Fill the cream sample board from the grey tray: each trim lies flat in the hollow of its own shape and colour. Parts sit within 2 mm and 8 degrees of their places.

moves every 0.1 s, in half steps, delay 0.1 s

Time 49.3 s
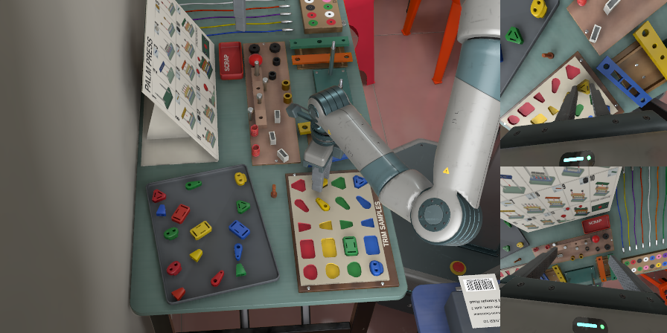C553 R493761571500600500532500595128e542679640 L534817482500600500545500589030e581744411

L501510502
L501510502
L503508501
hold
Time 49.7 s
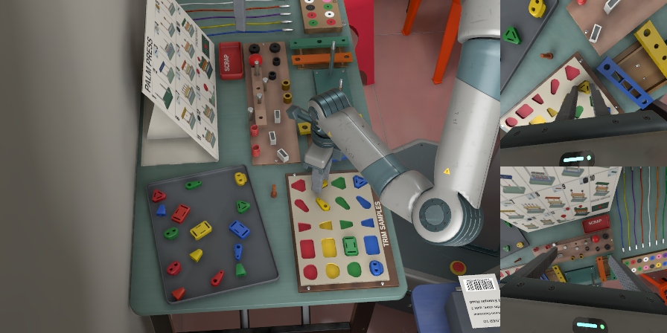C553 R493761571500600500532500595128e542679640 L534819482500600501545500589030e582744411

L503504501498502501510
L501500502500502500504
hold
hold
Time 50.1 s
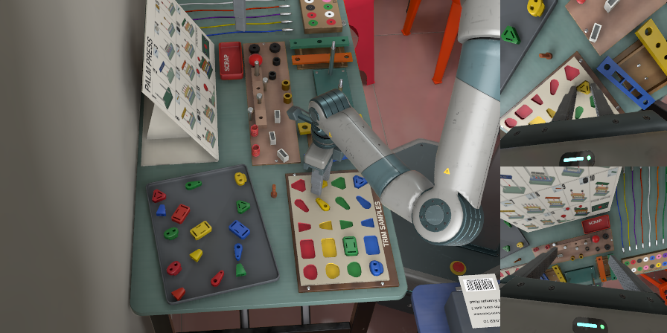C553 R493761571500600500532500595128e542679640 L534819482499600500545500589034e582745412

hold
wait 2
L502476499
L500454500
L499438498
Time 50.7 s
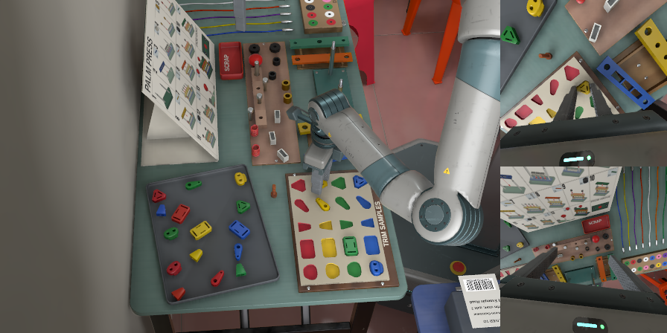C553 R493762571500600500532500595128e542679640 L534819482500600500545500589034e582744412

L495438498
L474450491500498500500
L444462483500496500504
L407478470500492500500e458494510
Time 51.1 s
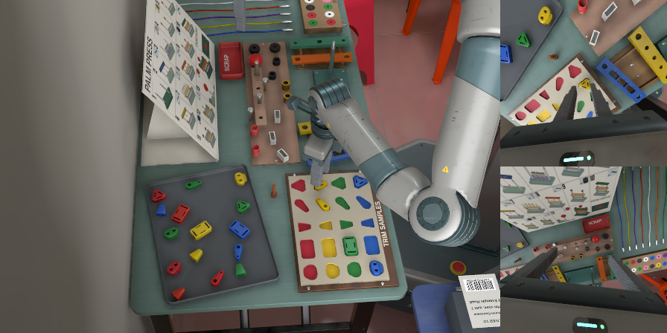C553 R493761571500600500532500595128e542679640 L533810481499600501545500589034e579740409

L376488460500492500500
L357494455498490501500
L352496453498490501500
L357502455499490503500
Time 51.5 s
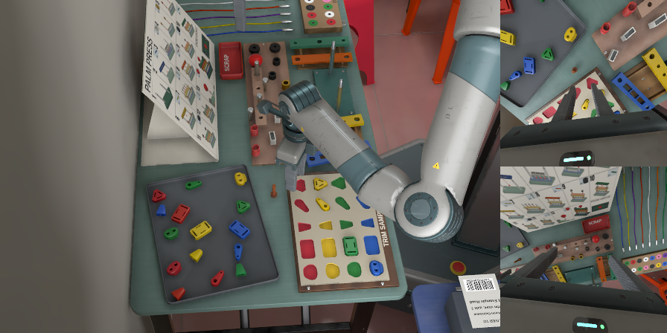C553 R493762571500600500532500595128e542679640 L515807476500600500541500591038e571739411

L371510458501492502500
L399520468501494502500
L426530475
L455536486
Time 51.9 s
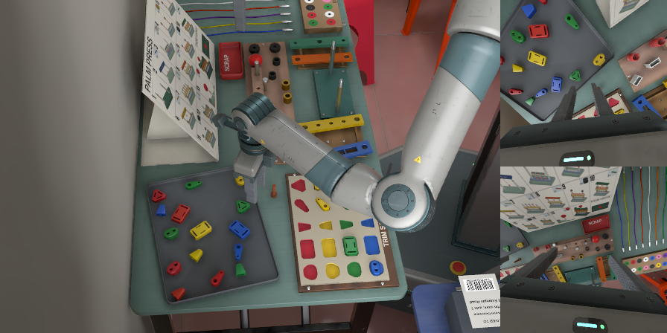C553 R493762571500600500532500595128e542679640 L494809469500600501537499593038e562740417

L477538492499498503500
L492534498
L499528498
L501518502
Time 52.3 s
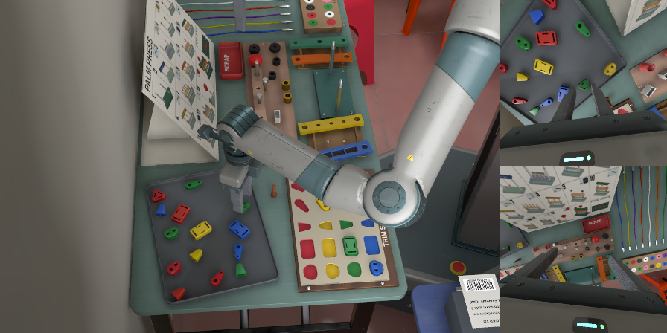C553 R493761571500600500532500595128e542679640 L488815467500600501536499593038e560742420

hold
hold
L503498501
hold
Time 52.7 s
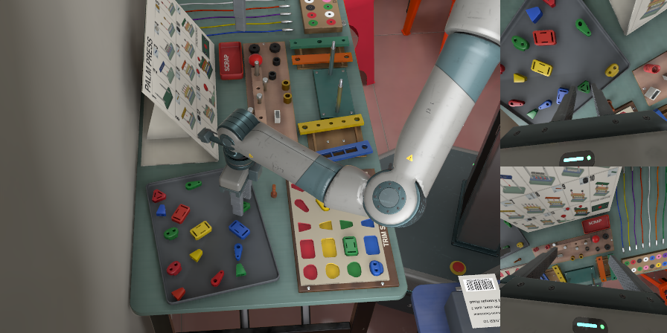C553 R493761571500600500532500595128e542679640 L488818467499600501536500593038e560744421

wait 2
L503504501
L503510501499498498500
L504512502
L501510502
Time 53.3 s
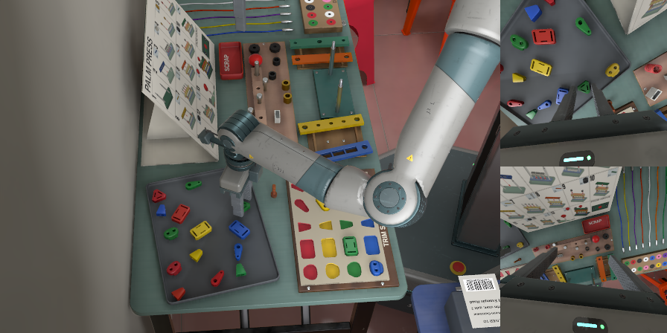C553 R493761571500600500532500595128e542679640 L488819467500600500535500594038e560744421

hold
hold
L503500501
L503498501498500501488
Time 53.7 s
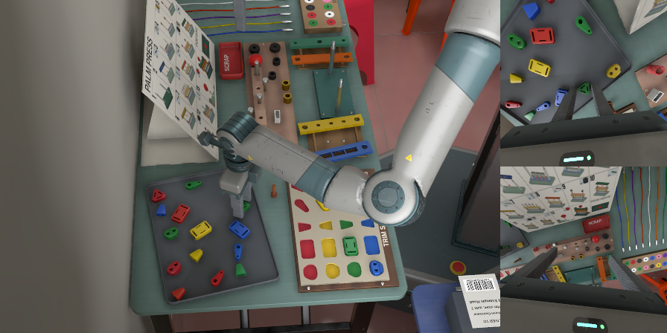C553 R493762571500600500532500595128e542679640 L488820467500600500535500594038e560745422

hold
hold
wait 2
L503498501
hold
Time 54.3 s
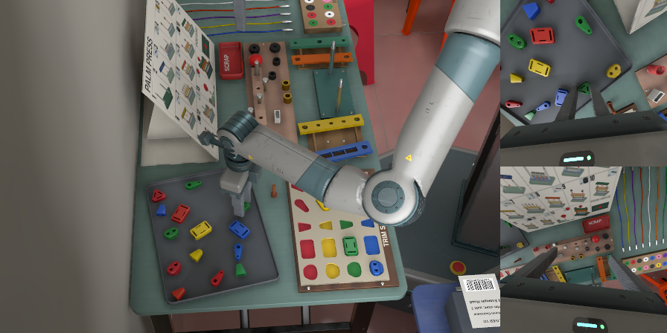C553 R493761571500600500532500595128e542679640 L488820467500600500535501594030e560745422

hold
L503472501
L503448501
L503430501
L509432504500498500500
L531446510502486499500
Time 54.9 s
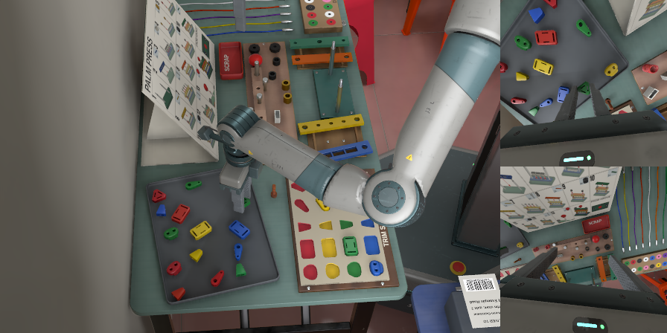C553 R493761571500600500532500595128e542679640 L488814467499600499535501594030e559742420

L560460517502474499500
L597476525500456500500
L625488535500444500500e573526484
L644494540500436500500
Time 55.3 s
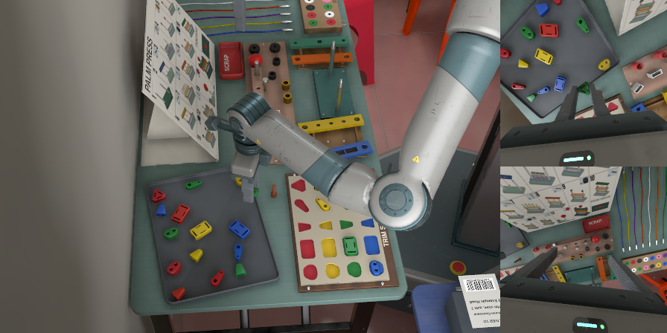C553 R493762571500600500532500595128e542679640 L495807469499600500524500597030e563741417

L653498542501432497500
L654498541499430498500
L653500540499430498500e586524493
L646504539499434498500e583522492
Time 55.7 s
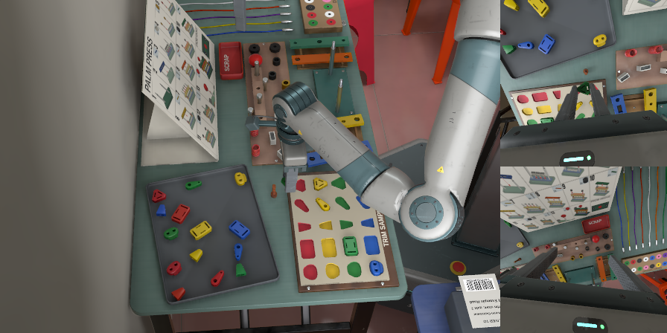C553 R494761571500600500532500595128e542679640 L518807475499600500488500599030e578746415

L633510535502438499500
L609520530502450499500
L584526522502462499500
L555534515499476498500
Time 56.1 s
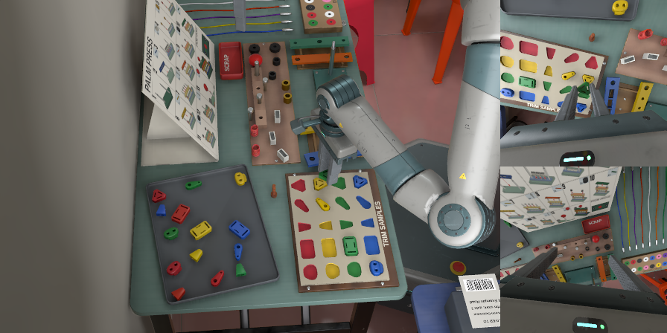C553 R493762571500600500532500595128e542679640 L540808481499600500455500589030e592750414

L531536510
L514534504
L505528502500498500500
L503518501
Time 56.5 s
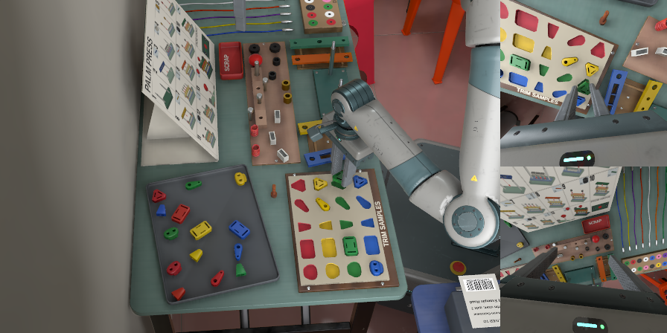C553 R493761571500600500532500595128e542679640 L546814483500600500446501584030e599754417

hold
hold
hold
hold
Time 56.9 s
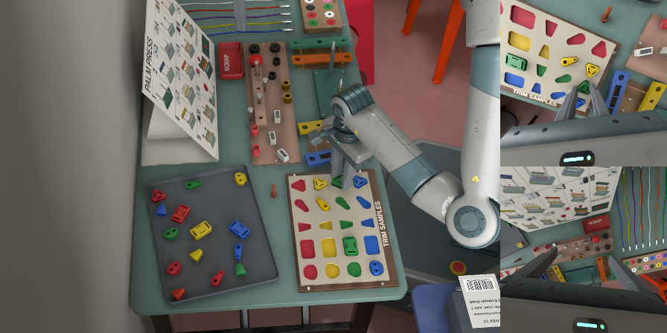C553 R493761571500600500532500595128e542679639 L546817483500600500446500584030e600754417

L501502502
L501504502
L501508502499500503500
L501510502
L503510501
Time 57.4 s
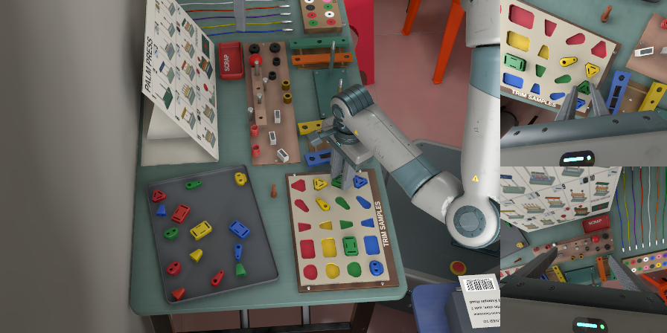C553 R493761571500600500532500595128e542679640 L546818483500600500446500584030e600755417

L503508501
hold
L501502502500500500510
L501500502500500500504
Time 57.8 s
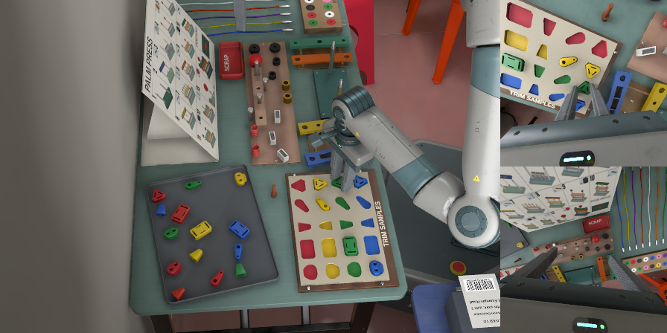C553 R493761571500600500532500595128e542679640 L546819483499600499446500584034e601755418

hold
hold
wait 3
L503474501
L502452499
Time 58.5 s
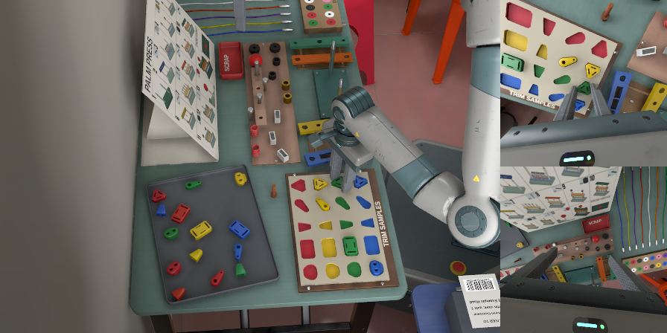C553 R493761571500600500532500595128e542679640 L546819483499600500446500584034e601755418

L500438500
L494440501e467486491
L472452504500504500500e437476485
L443464505500508500508e414474491
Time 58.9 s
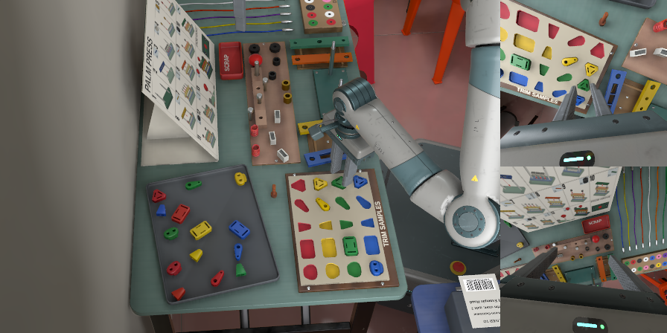C553 R493761571500600500532500595128e542679640 L546812483499600500446500584034e598753416

L405478508499512498500e395486509
L375488511499516498500
L356494513500518500500
L347496513500520500500
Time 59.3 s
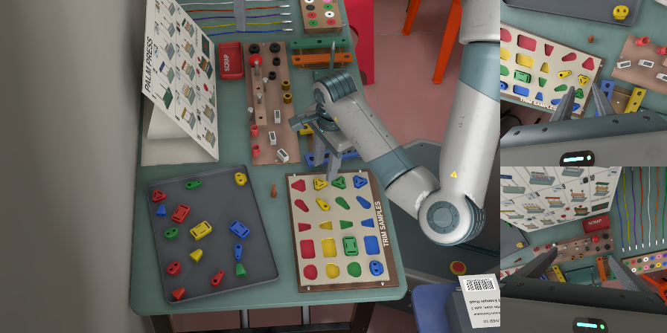C553 R493761571500600500532500595128e542679639 L533808484500600499450501587042e584751417

L345496514501520502500
L345496514501520502500
L354502514501520502500
L369510512501518502500
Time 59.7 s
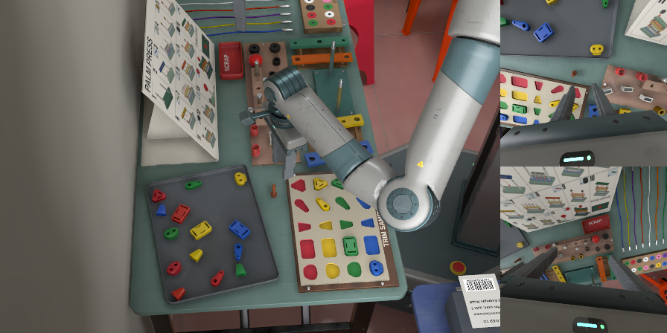C553 R493762571500600500532500595128e542679640 L509807486500600499460501592042e566751425

L398520510501514502500
L426528507499510503500
L455534505
L476536502
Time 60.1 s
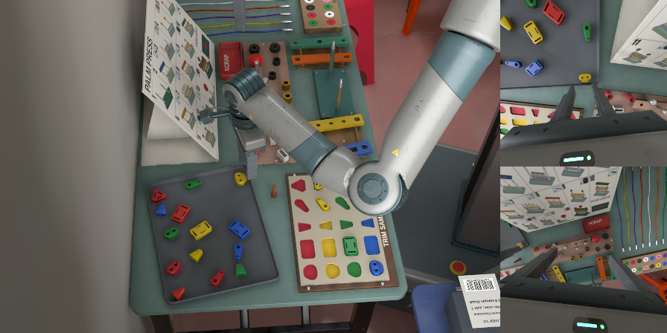C553 R493762571500600500532500595128e542679640 L490810487501600500468500595042e555751433

L491534500
L498528501
L503518501
hold
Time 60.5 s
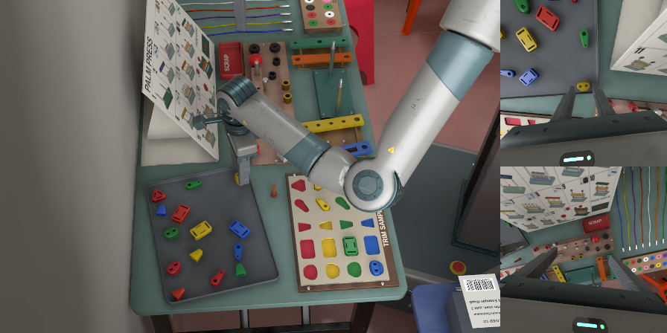C553 R493761571500600500532500595128e542679640 L487816488500600499469501595042e554753435

L503502501
hold
hold
hold
L503504501500498500500
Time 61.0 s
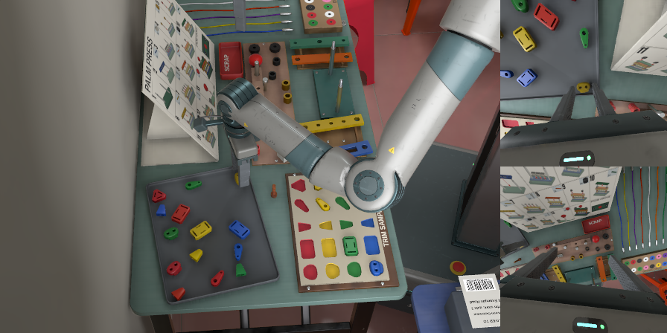C553 R493761571500600500532500595128e542679640 L487818488499600499469500595042e554753436

L503510501500496500500
L503512501
L503512501
hold
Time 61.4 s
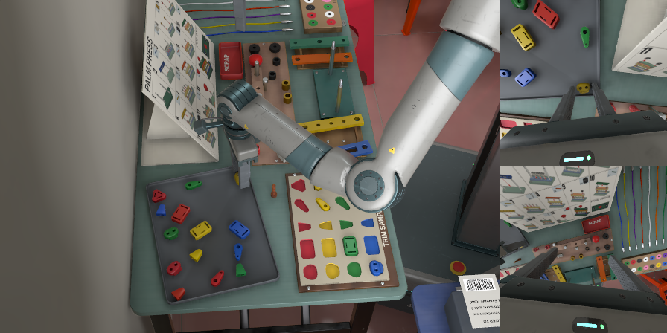C553 R493762571500600500532500595128e542679640 L487819488500600499468500595042e555754436

hold
hold
L501498502500500500488
hold
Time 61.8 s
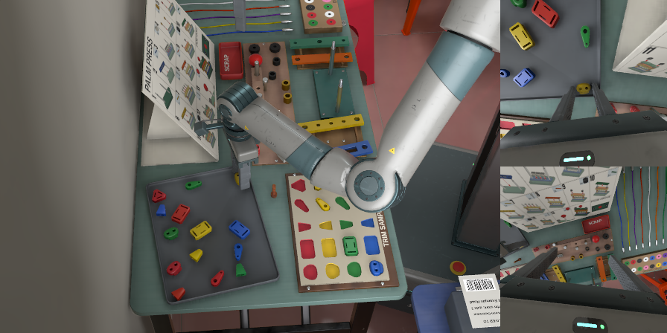C553 R493761571500600500532500595128e542679640 L487820488500600499468500595042e555754436

hold
hold
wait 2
L503472501
L503446501
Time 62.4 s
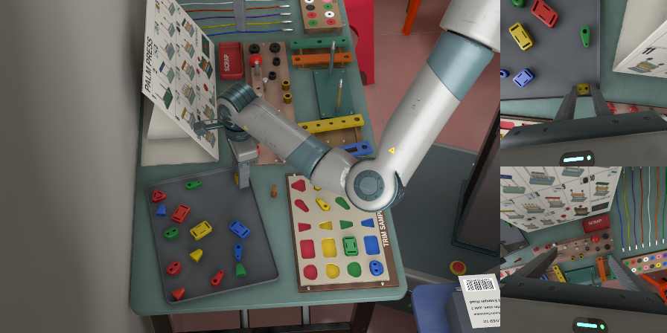C553 R493761571500600500532500595128e542679640 L487820488500600499468500595034e555754436

L503430498
L508432493
L525446475500502500500
L543460450500506500500
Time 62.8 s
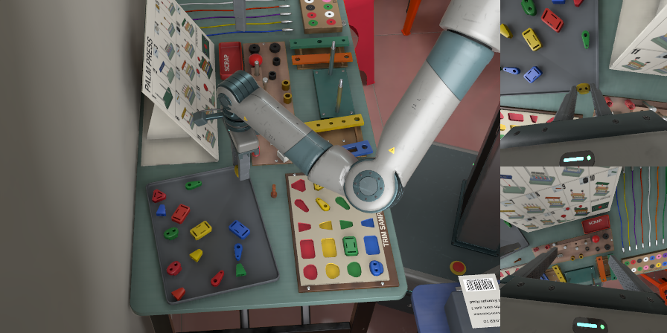C553 R493761571500600500532500595128e542679640 L487811487499600499468500595034e554752434

L570476417500510500500
L590488391500512500500
L603494377502514499500
L605496376501514497500
